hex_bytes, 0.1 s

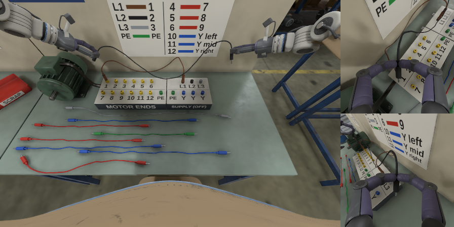R 258 348 541, -78 43 45, 59 30 75, 0, tips 0 -10 130, 0 7 131. L -309 352 530, 54 71 45, 63 1 -78, 2, tips 0 11 130, 0 -8 130. Base. Head 0 57. Camera 566, 0 84 54, 100 0 0

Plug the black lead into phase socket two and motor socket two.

80C7BC8AA7BC85A814FFF80080080080080080080A7E28458FA87673BFFF800800800800800800800800800800800
